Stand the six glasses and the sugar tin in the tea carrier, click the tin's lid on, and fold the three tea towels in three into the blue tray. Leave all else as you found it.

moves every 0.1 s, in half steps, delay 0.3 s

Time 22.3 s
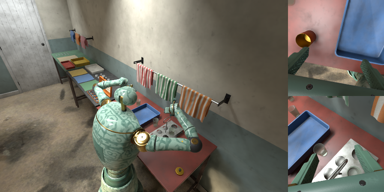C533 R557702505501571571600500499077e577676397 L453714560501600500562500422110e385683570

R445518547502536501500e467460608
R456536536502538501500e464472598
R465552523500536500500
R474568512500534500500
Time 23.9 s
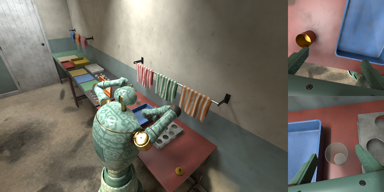C533 R532739523547570554575500434080e557664457 L453714560501600500562499422110e385683570

R500502500
R503508503500500500496
R504516507
R505522509
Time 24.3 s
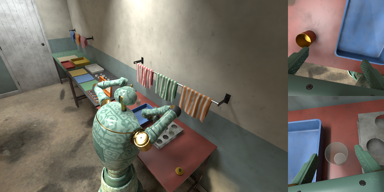C533 R532740523546571553575500434077e558664457 L453714560501600500562499422110e385683570

R507530510500502500500
R508534512
R508532512
R505526511500500500497
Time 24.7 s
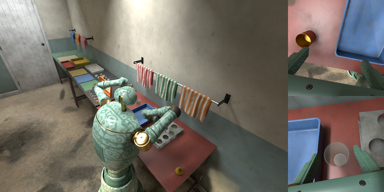C533 R533743525547571553575500434073e558667458 L453714560501600500562499422110e385683570

R504518507
R503512503
hold
hold
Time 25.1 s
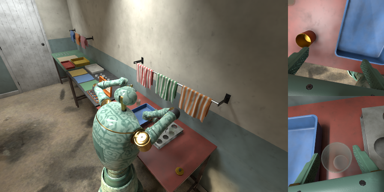C533 R535750528547571553575500433070e557672460 L453714560501600500562499422110e385683570

hold
R500500500500500500496
hold
R499500498500500500496
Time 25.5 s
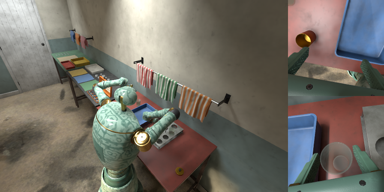C533 R535751528547571553575500434070e558674461 L453714560501600500562499422110e385683570

R499498498
R500498500500500500496
hold
R498498499500500500496
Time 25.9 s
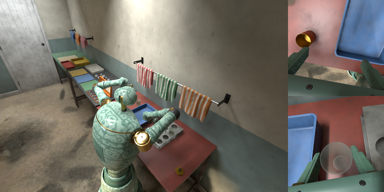C533 R535751528547571553575500434062e558674461 L453714560501600500562499422110e385683570

hold
hold
R500498500
hold
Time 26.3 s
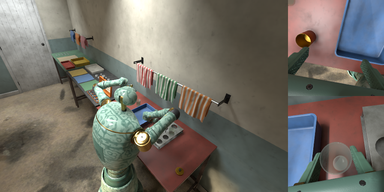C533 R535751528547571552575500434058e558674461 L453714560501600500562499422110e385683570

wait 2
R499492498
R499484498
R499468498
R501454498500498500500
R503436497500496500500e505454476
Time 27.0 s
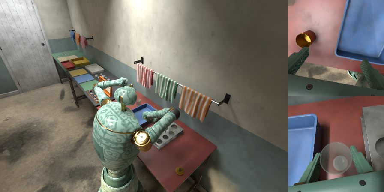C533 R535750528547571553575500434058e558673461 L453714560501600500562499422110e385683570

R507422496500494500500e507446467
R508410493500490500500e511444453
R510404491500488500500
R512398490500486500500
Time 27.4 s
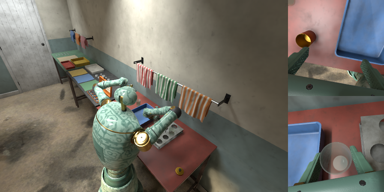C533 R536739528546571553576500435058e558667457 L453714560501600500562499422110e385683570

R514398490502486499500
R514396490502486499500
R514398490500486500500
R515402487500484500500
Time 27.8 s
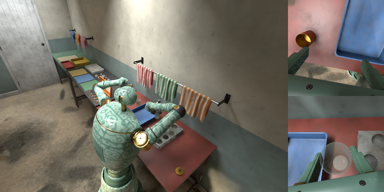C533 R538719526541571557582500442058e561656446 L453714560501600500562499422110e385683570

R518410482500482500500e509476433
R523428472502478501500e515490425
R529448462502474501500
R535470448500470500500
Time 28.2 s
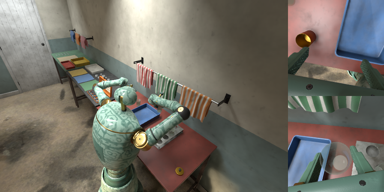C533 R541698523534571562588500452058e564648432 L453714560501600500562499422110e385683570

R539486441500466500500
R540496436500464500500
R539498434500464500500
R541498434500464500500
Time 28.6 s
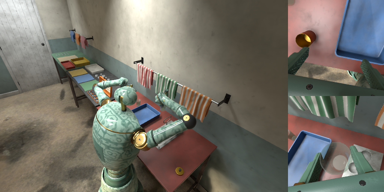C533 R547688514520571568596500471058e568649415 L453714560501600500562499422110e385683570

R541500434500464500500
R540500432500464500500
R540502432498462501500
R536508437498464501500
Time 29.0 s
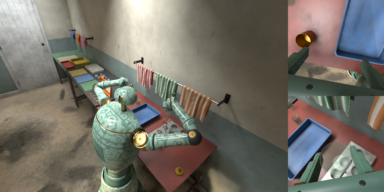C533 R556687500502570571600500497058e573661394 L453714560501600500562499422110e385683570

R529520443498466501500
R515540452498466501500
R501562462498468501500
R490582472500470500500
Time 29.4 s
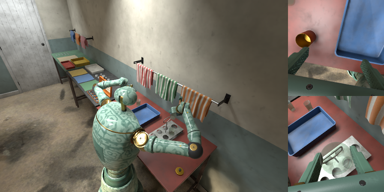C533 R564689487483570569597500524058e571670380 L453714560501600500562499422110e385683570

R481594478500472500500e498530486
R477598484500474500500e500526492
R475596485498474501500
R474588491498478501500
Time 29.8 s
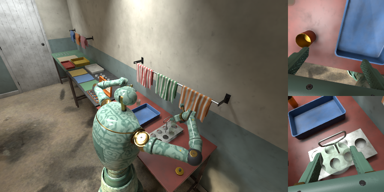C533 R564703479468570564589500545058e570678374 L453714560501600500562499422110e385683570

R473578500500484500500
R471566508500490500500
R469556515
R472546517
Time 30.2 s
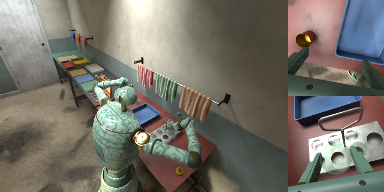C533 R559723477457570557580500560058e571684374 L453714560501600500562499422110e385683570

R475536516
R483522511
R490514507
R495506504
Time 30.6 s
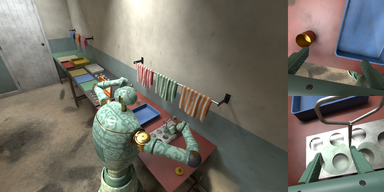C533 R553735481455570555578501562058e573688377 L453714560501600500562499422110e385683570

hold
hold
hold
R500500500
